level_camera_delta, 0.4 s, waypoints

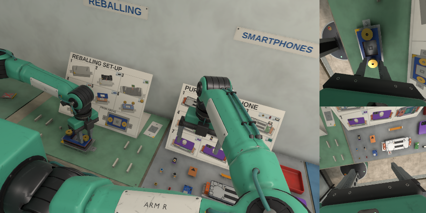R 179 537 511, 0 100 0, 95 0 -33, 110. L -231 733 687, -1 100 0, 63 0 77, 35. Base. Camera 793, 7 61 79, 99 -11 0

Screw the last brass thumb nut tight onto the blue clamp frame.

R500500500500500500500 L500500500500589500481 B500500500
